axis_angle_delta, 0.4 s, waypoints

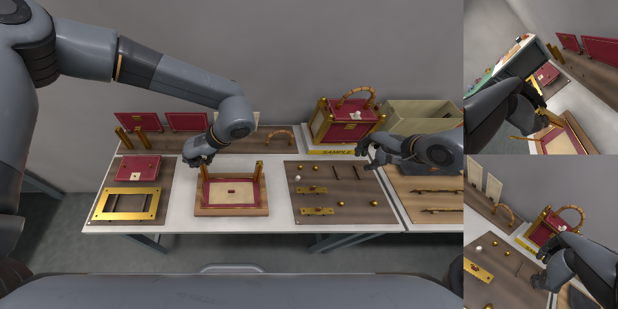R 437 -400 928, 0 0 -100, 100 1 0, 32, tips 17 22 123, 26 71 125, 6 71 124, -13 40 66. L 438 92 916, -2 0 -100, -4 -100 0, 14, tips 17 -30 123, 25 -61 125, 6 -60 124, -13 -42 57. Base. Head 0 55. Camera 122 0 1404, 57 0 -82, 0 -100 0

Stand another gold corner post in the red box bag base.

right position: 0.0 0.0 0.0; gripper: 3.3; thumb: 0.0 0.0 0.0; index: 0.0 0.1 0.0; ring: 0.0 0.1 -0.1
left position: 0.0 0.0 -1.7; rotation: -0.31 -0.78 -0.54 0.4; gripper: 0.0; thumb: 0.2 -1.8 -0.5; index: -0.1 1.1 -0.4; middle: 0.0 0.7 -0.3; ring: 0.0 0.1 0.0
base: 0.0 0.0 0.0
head: 0.1 0.0
